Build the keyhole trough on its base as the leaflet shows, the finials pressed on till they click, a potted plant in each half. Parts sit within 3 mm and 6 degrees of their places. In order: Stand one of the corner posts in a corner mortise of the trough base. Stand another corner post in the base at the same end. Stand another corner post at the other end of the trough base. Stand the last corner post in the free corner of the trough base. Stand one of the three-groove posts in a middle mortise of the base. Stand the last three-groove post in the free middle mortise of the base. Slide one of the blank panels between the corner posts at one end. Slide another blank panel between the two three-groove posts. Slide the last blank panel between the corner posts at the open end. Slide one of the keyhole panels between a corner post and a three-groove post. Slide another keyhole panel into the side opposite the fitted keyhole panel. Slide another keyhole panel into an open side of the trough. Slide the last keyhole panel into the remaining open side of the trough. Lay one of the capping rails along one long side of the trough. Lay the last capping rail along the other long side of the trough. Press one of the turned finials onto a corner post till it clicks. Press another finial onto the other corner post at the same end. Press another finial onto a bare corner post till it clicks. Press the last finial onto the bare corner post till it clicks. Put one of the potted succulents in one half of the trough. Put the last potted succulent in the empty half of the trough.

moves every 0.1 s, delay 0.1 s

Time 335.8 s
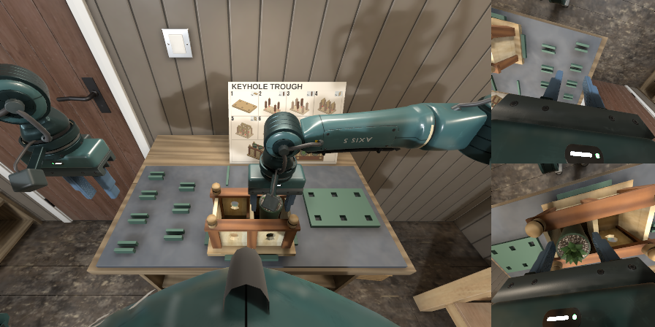C546 R515604316499600500400499500072e590539305 L428584311501600501400501500039e371532260 E500545

hold
R501486502
R501471507
R503464518
R506468529e499481499
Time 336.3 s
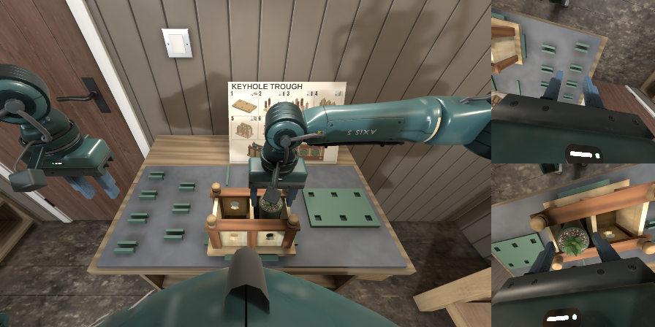C546 R516598317499600500400499500072e590536305 L428584311501600501400501500039e370532260 E500545

R509477540
R510487546
R510494549
R510496550501500499500
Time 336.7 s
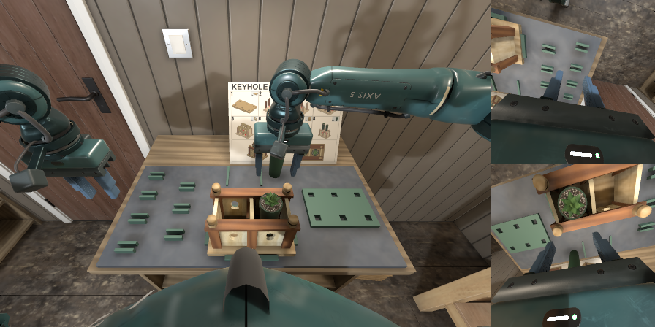C546 R519588333499600500400499500072e589531305 L428584311501600501400501500039e370532260 E500545

R510496549
R510496549
R510497548
R510500546
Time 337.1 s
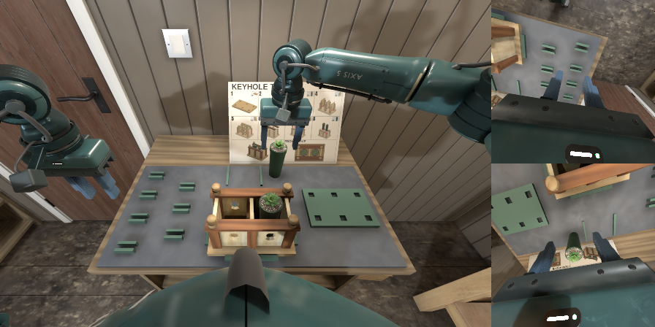C546 R523586354500600500400500500072e582531307 L428584311501600501400501500039e371532260 E500545

R508510537
R505519527
R502521515
R501518506
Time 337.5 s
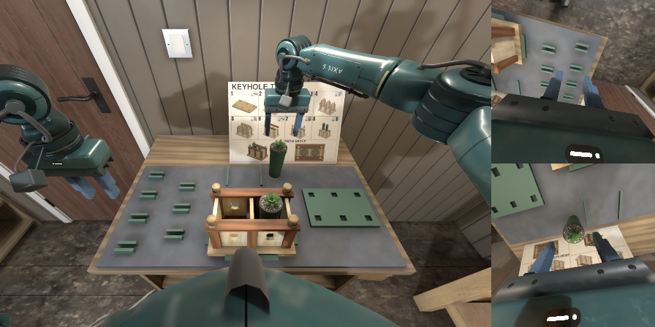C546 R527589370499600500400499500072e572534310 L428584311501600501400501500039e371532260 E500545

R500511502
R500505500
hold
hold
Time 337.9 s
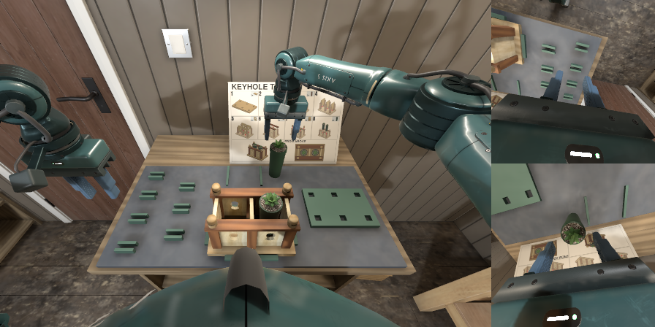C546 R527594372500600500400500500072e571537311 L428584311501600501400501500039e370532260 E500545

hold
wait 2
R500510500
R500520500500499500500
R500526500
